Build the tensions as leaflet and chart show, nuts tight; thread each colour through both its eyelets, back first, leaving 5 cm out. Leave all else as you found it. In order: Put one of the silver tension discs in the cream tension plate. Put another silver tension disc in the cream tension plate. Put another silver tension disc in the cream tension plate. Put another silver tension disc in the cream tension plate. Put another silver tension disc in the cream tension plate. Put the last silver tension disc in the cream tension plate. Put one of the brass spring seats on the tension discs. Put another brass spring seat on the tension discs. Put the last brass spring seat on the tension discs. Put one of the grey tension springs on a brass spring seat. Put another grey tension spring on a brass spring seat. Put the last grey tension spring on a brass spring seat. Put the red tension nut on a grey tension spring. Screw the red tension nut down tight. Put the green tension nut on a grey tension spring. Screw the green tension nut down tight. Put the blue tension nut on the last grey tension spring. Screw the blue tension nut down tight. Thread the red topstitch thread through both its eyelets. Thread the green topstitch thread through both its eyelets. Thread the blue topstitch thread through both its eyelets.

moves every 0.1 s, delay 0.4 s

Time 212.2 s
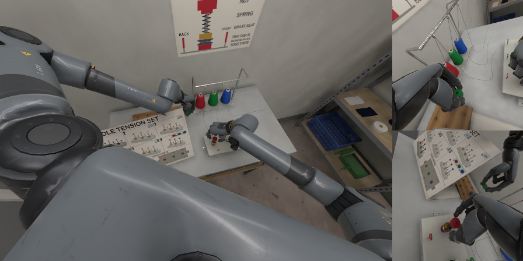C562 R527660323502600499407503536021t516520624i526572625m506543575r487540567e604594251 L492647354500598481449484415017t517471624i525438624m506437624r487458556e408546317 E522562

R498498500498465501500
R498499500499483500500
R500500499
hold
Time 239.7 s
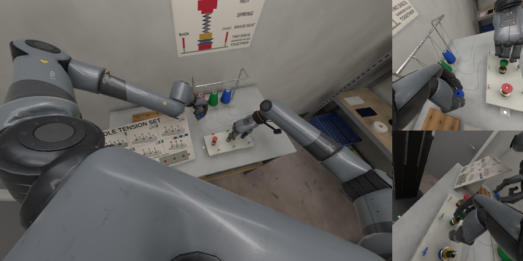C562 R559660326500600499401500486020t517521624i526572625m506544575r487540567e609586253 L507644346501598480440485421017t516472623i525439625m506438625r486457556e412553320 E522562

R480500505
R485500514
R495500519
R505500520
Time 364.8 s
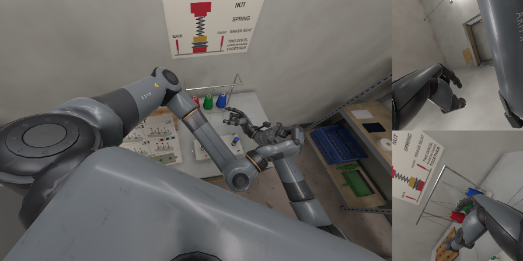C562 R540640348403501525524524594050t517501624i528591625m506544575r487540567e586615227 L572591300539502592424557532014t517475624i525433625m506456575r487460566e476575325 E522562

hold
hold
hold
hold
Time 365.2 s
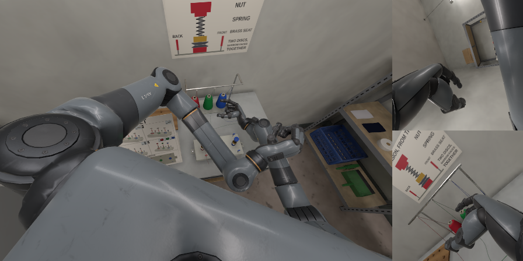C562 R535642358405512528528501596050t517501624i528591625m506544575r487540567e579616235 L572591300540502592424557532014t517475624i525433625m506456575r487460566e477575325 E522562

hold
R492501508
R484502515
R478503516
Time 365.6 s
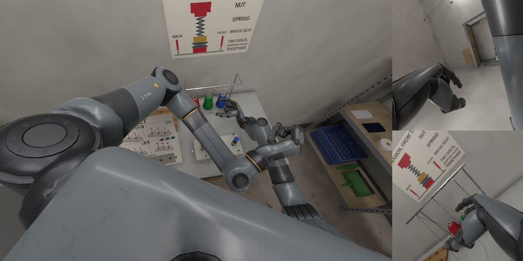C562 R535642359405513528528500596050t517501624i528591625m506544575r487540567e579616235 L572591300540502592424557532014t517475624i525433625m506456575r487460566e476575325 E522562

R477503512e495497516
R476503509e500495514
R477502504e498497509
R480499491
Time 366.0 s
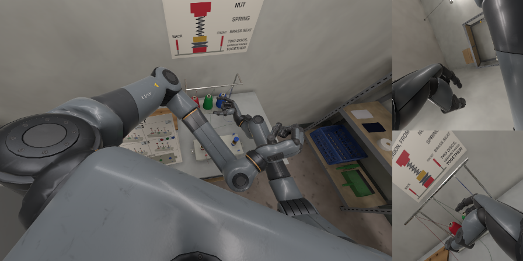C562 R529643363405513528528501596050t517501624i528591625m506544575r487540567e575616241 L572591300540502592424557532014t517475624i525433625m506456575r487460566e476575325 E522562

R484495478
R491488471500497502500e509506474
R499480472501494504500
R509473476501490507500
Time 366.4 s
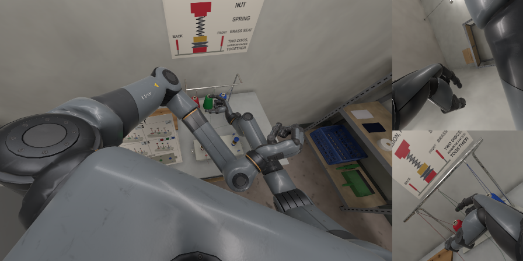C562 R520643364405513528528501596050t517501624i528591625m506544575r487540567e575615243 L572591300540502592424557532014t517475624i525433625m506456575r487460566e476575325 E522562

R516467479500487510500
R520463480501485511500
R521462479501484511500
R521460479501484512500
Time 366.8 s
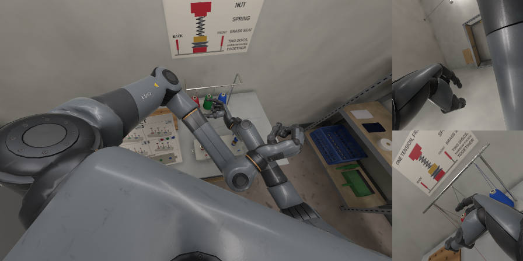C562 R519635353402507520521501598050t517501624i528591625m506544575r487540567e580616234 L572591300540502592424557532014t517475624i525433625m506456575r487460566e477575326 E522562

R521460479501484511500
R521459480501486510500
R522459480501488509500e517492497
R523457479
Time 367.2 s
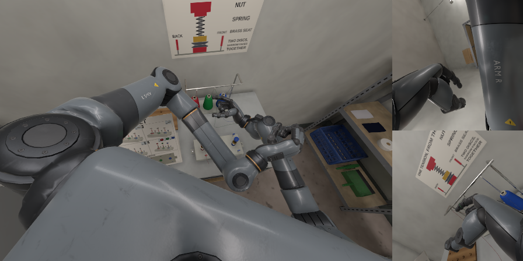C562 R527618343400491499499502600050t517501624i528592625m506544575r487540567e585614231 L572591300540502592424557532014t517475624i525433625m506456575r487460566e476575325 E522562

R524456479500497502500
R524456478
R524455478
R523455479
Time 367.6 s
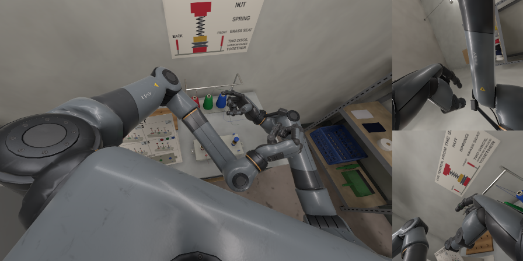C562 R536600333403481483483500599050t517501624i528592625m506544575r487540567e593611228 L572591300540502592424557532014t517475624i525433625m506456575r487460566e476575325 E522562

R523457480
R522459481
R521461482
R518466484
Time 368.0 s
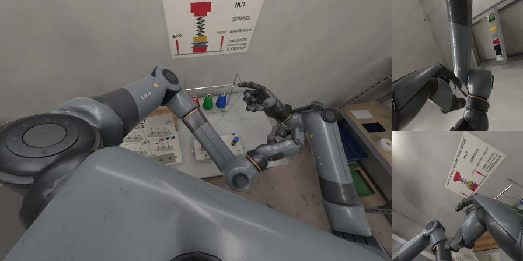C562 R546581324404480482482501598050t517501624i528592625m506544575r487540567e602606220 L572591300540502592424557532014t517475624i525433625m506456575r487460566e476575326 E522562

R514472487e509490492
R510480491e507492494
R507487494
R504492496
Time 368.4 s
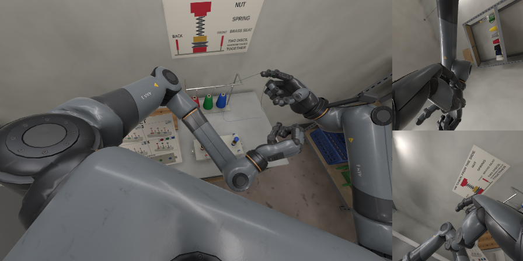C562 R555564316404480482482501598050t517501624i528592625m506544575r487540567e607600214 L572591300540502592424557532014t517475624i525433625m506456575r487460566e476575325 E522562

R503495498
hold
R500499500
hold
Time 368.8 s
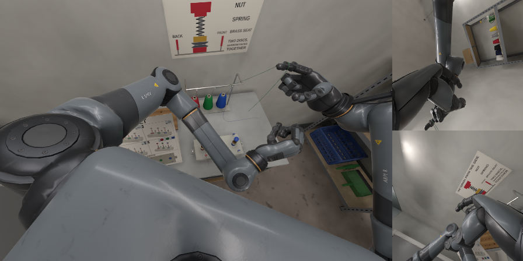C562 R559557312404480482482500598050t517501624i528592625m506544575r487540567e610598212 L572591300540502592424557532014t517475624i525433625m506456575r487460566e476575325 E522562

hold
hold
hold
hold
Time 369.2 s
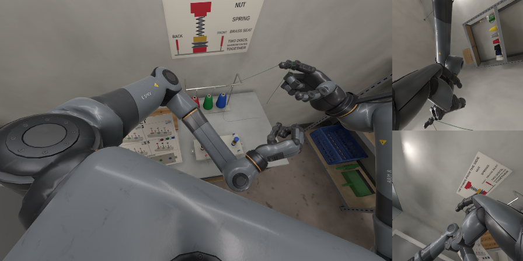C562 R559557312404480482481500598050t517501624i528592625m506544575r487540567e610598212 L572591300540502592424557532014t517475624i525433625m506456575r487460566e476575325 E522562

hold
hold
hold
hold
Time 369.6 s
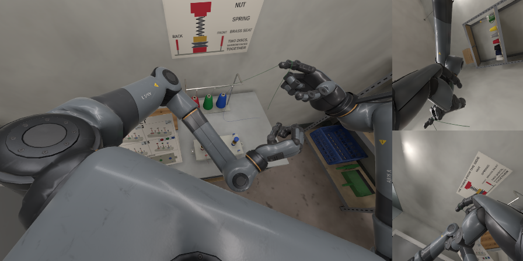C562 R559557312404480482481500598050t517501624i528592625m506544575r487540567e610598212 L572591300540502592424557532014t517475624i525433625m506456575r487460566e476575325 E522562

hold
hold
hold
hold
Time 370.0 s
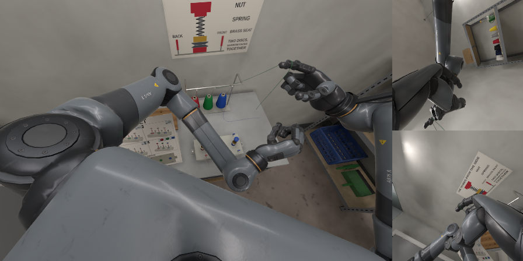C562 R559557312404480482481500598050t517501624i528592625m506544575r487540567e610598212 L572591300540502592424557532014t517475624i525433625m506456575r487460566e476575325 E522562

hold
hold
hold
hold
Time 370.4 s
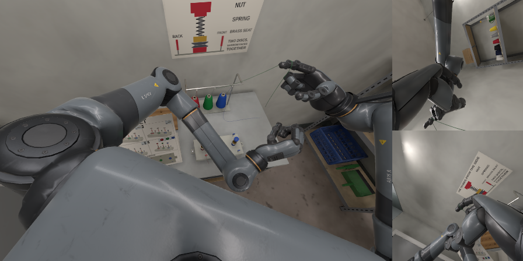C562 R559557312404480482481500598050t517501624i528592625m506544575r487540567e610598212 L572591300540502592424557532014t517475624i525433625m506456575r487460566e476575325 E522562

hold
hold
hold
hold
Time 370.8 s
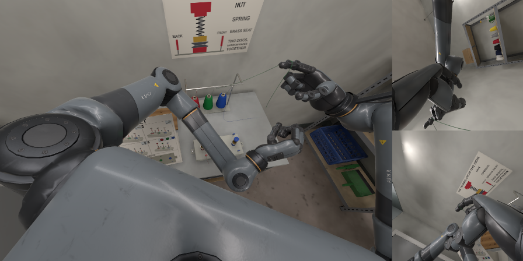C562 R559557312404480482481500598050t517501624i528592625m506544575r487540567e610598212 L572591300540502592424557532014t517475624i525433625m506456575r487460566e476575325 E522562

hold
hold
hold
hold
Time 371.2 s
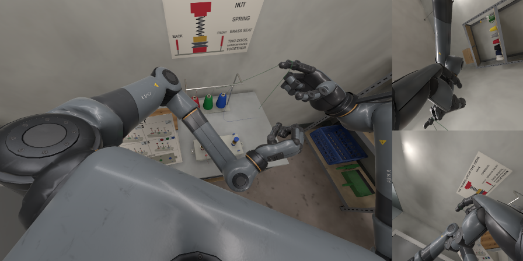C562 R559557312404480482481500598050t517501624i528592625m506544575r487540567e610598212 L572591300540502592424557532014t517475624i525433625m506456575r487460566e476575325 E522562

hold
hold
hold
hold
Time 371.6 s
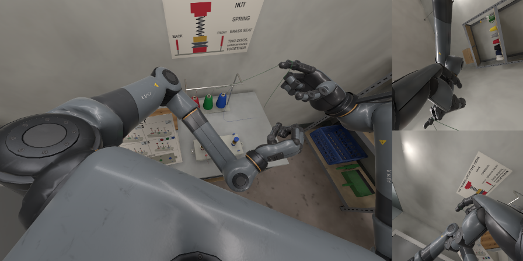C562 R559557312404480482481500598050t517501624i528592625m506544575r487540567e610598212 L572591300540502592424557532014t517475624i525433625m506456575r487460566e476575325 E522562

hold
hold
hold
hold
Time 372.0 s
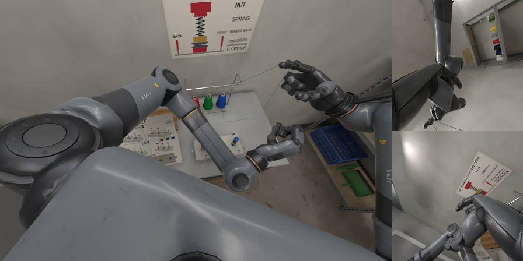C562 R559557312404480482481500598050t517501624i528592625m506544575r487540567e610598212 L572591300540502592424557532014t517475624i525433625m506456575r487460566e476575325 E522562

hold
hold
hold
hold
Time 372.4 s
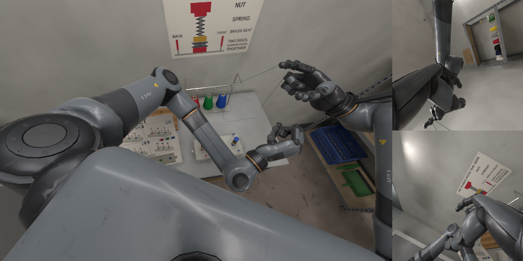C562 R559557312404480482481500598050t517501624i528592625m506544575r487540567e610598212 L572591300540502592424557532014t517475624i525433625m506456575r487460566e476575325 E522562

hold
hold
hold
hold
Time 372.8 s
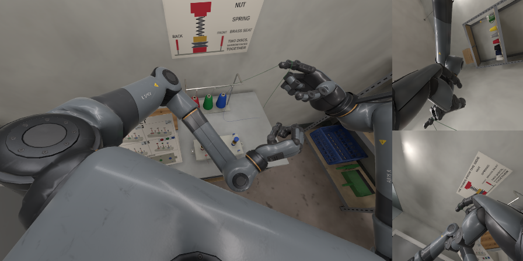C562 R559557312404480482481500598050t517501624i528592625m506544575r487540567e610598212 L572591300540502592424557532014t517475624i525433625m506456575r487460566e476575325 E522562

hold
hold
hold
hold
